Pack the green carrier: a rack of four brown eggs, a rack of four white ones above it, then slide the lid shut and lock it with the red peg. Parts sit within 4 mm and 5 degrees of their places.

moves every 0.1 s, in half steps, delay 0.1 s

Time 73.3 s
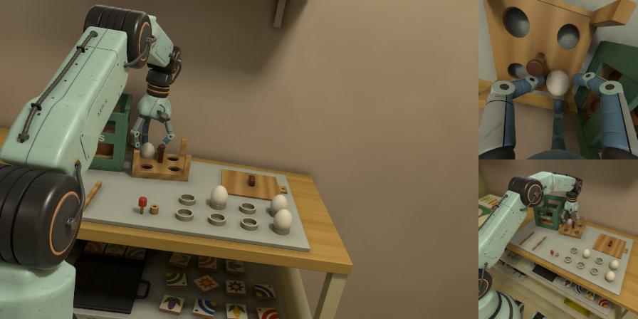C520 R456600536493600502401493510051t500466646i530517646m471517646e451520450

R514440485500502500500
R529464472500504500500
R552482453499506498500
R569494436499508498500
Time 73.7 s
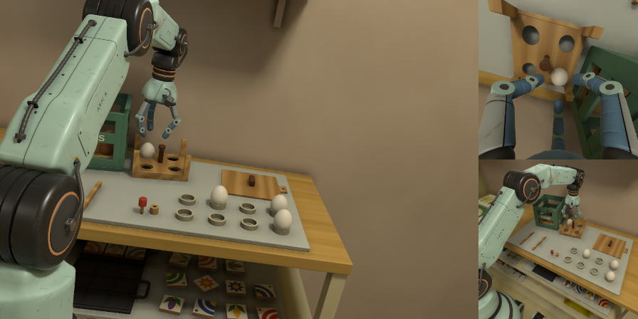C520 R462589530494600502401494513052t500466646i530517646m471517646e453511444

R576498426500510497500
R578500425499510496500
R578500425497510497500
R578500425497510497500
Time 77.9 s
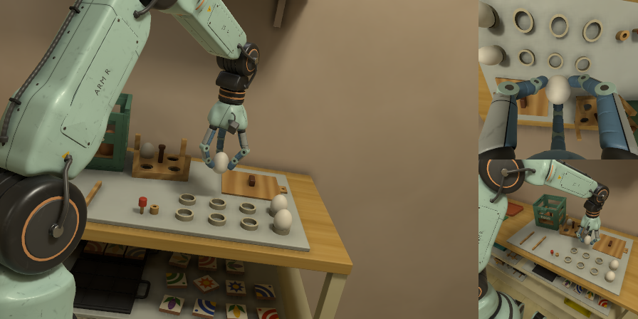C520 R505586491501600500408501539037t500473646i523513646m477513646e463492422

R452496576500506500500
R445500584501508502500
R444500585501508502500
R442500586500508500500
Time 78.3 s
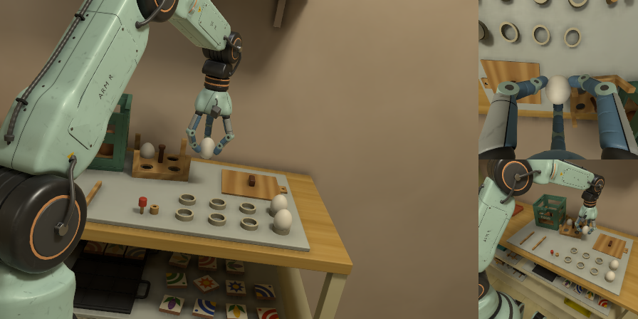C520 R495584508500600500410500544037t500473646i523513646m477513646e462500432

R444502588500508500500
R444502585501508502500
R447502580501508502500
R455512570503506500500
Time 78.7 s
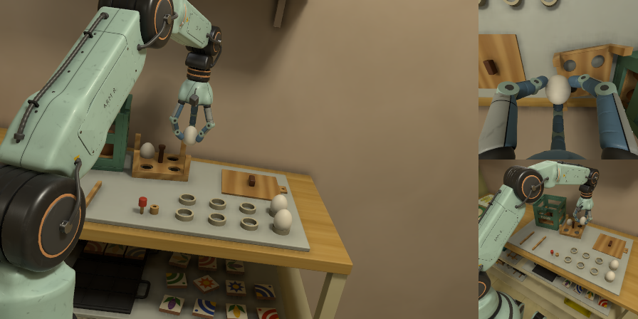C520 R482584527500600499413501549037t500473646i523513646m477513646e460514445

R463524558503506500500t500507498i492496497m508494496
R474540543501506502500
R484554527
R492552515
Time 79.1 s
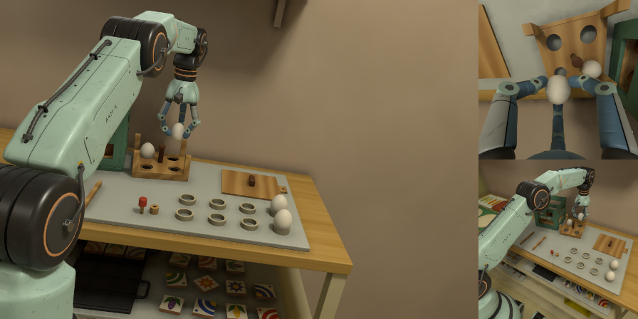C520 R475591538500600500415500553037t500473646i523513646m477512646e458527453

R497540505
R500520500
R502506499
hold
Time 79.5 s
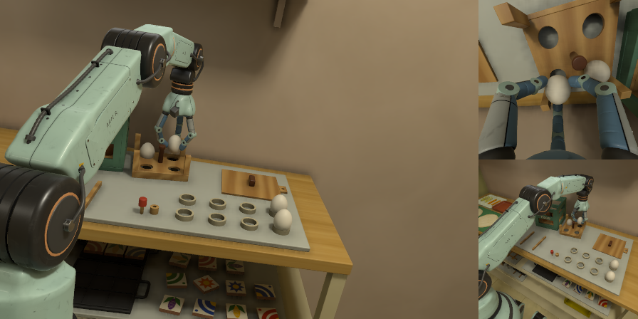C520 R474599539500600500415500553037t500473646i523513646m477512646e458528454

hold
R500516500
R500532500502502499500
R500536500
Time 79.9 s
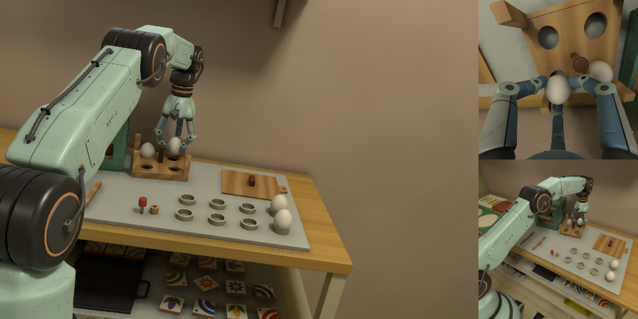C520 R474602539500600500415500553037t500473646i523513646m477512646e458528454

R500528500
R500514500
hold
R500500500
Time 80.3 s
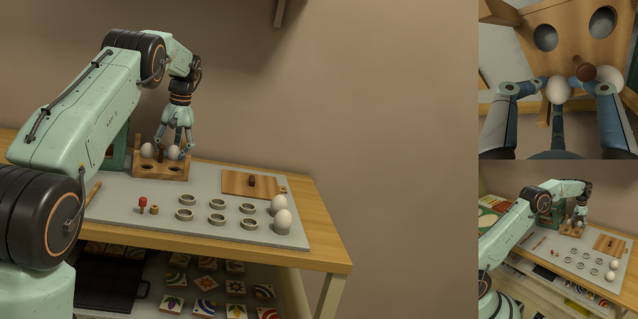C520 R474606539500600501416500554037t500473646i523513646m477512645e458529455

hold
Rt500505498i494496498m506495498
R500500500t500502499i498499499m502498499
Rt500499500i501501500m499501500
Rt500497500i503502500m497502500
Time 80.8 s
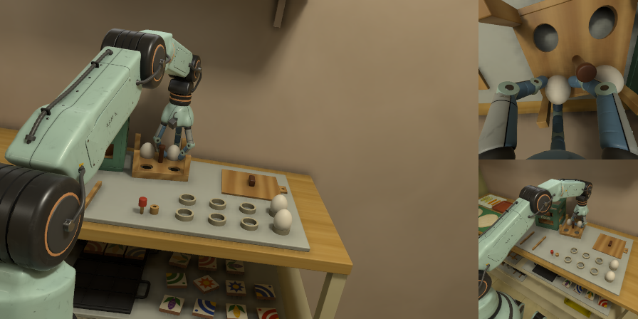C520 R474606539500600501416500554037t500473646i523513646m476512646e458529454

Rt500495500i504502500m496502500
Rt500496500
Rm498502500
Rt500498500i502501500m498502500
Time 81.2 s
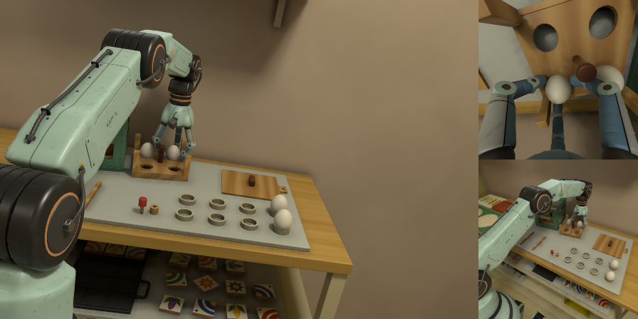C520 R474606539500600501416500554046t500468646i527515646m473515646e458529454

R500498500i502501501
R500482500m499501501
R500460500
R499436498
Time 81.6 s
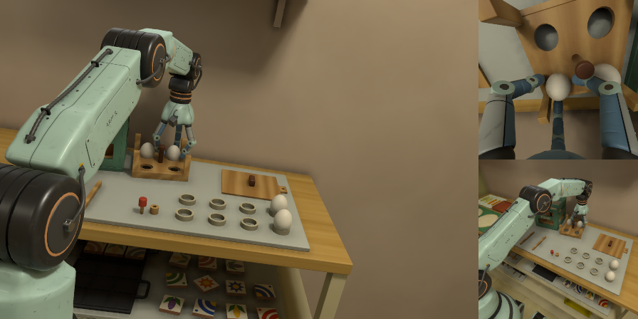C520 R474603539500600501416500554051t500466646i529517647m471517646e458528454

R502426496t500500501
R518442484498496501500
R539466472498494501500
R564484455500490500500
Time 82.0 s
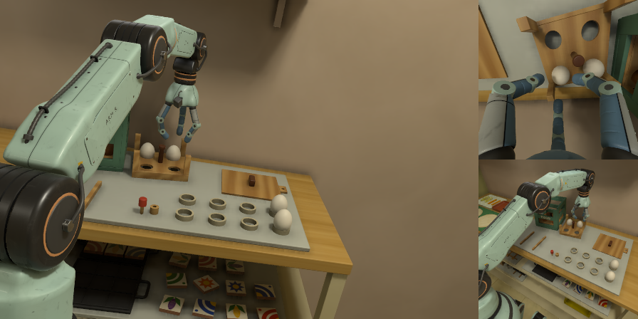C520 R477590537500600501415500552051t500466647i529517647m471517647e459525452

R581494441500484500500
R590498433500482500500
R590500433500482500500
R592500432500482500500
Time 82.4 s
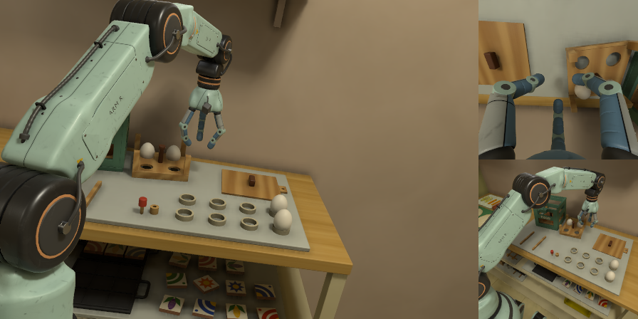C520 R497589523499600501409499540051t500466647i529517647m471517647e467512442

R590500433500484500500
R590500433500484500500
R590500433500482500500
R590500433500482500500
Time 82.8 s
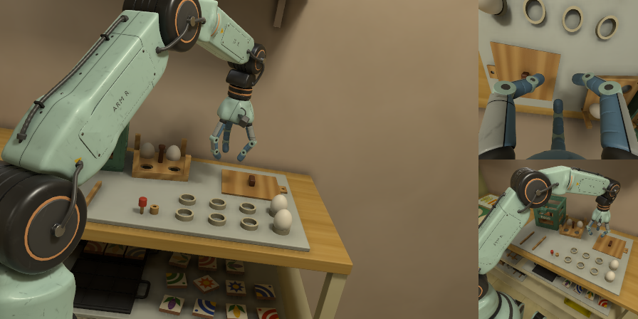C520 R514589510499600502405498530051t500466647i529517647m471517647e472507436

R589500434500484500500
R590500433500484500500
R589502434500482500500
R583510440498484501500
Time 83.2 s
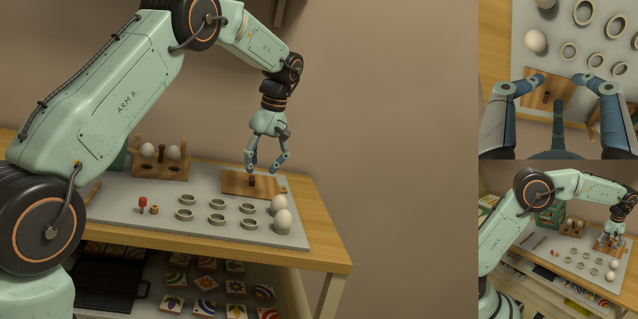C520 R537589493498600502401498515051t500466647i529517647m471517647e482505428

R568520450498486501500
R542528469499490498500
R521534485
R507522496
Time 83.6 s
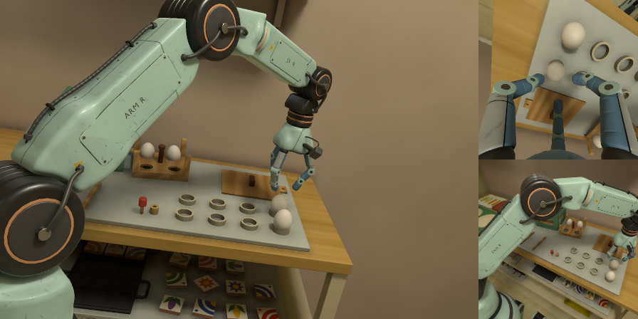C520 R547594486497600501400497508051t500466647i529517647m471517647e488507427

R502508499500500500500
hold
hold
R500512503
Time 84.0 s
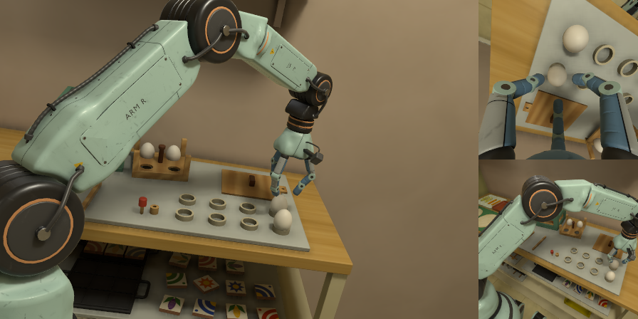C520 R547596485497600501400497508051t500466647i529517647m471517647e488508427

R500526503
R500542500
R500550500
R500540500
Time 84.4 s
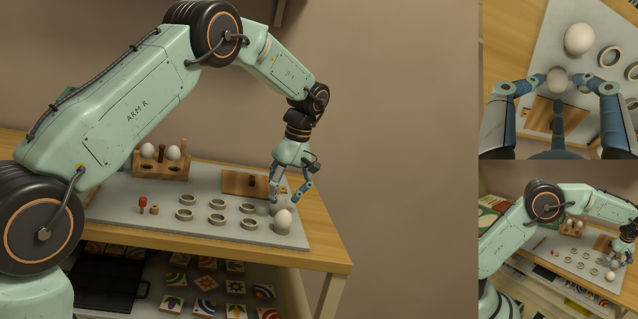C520 R547602485497600501400497508051t500466647i529517647m471517647e489510428

R500526500
R500512500
hold
hold
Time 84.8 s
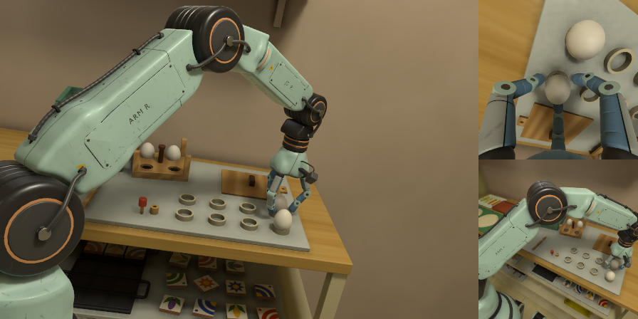C520 R547607485497600501400497508051t500466647i529517647m471517647e490512429

Rt500507500i494497500m506497500
Rt500502499i498499499m502499499
Rt500506498i493496498m507496498
Rt500506500i495497500m505497500
Rt500504501i497498501m503498501
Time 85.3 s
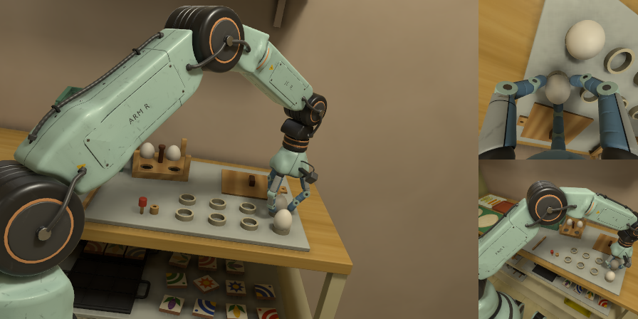C520 R547607485497600501400497508040t500471646i524514646m476514646e490512429

Rt500499500i501501500m499500500
Rt500502498i497498498m504498498
Rt500506497i492495496m508495496
R500498500t500508497i490494496m510494496
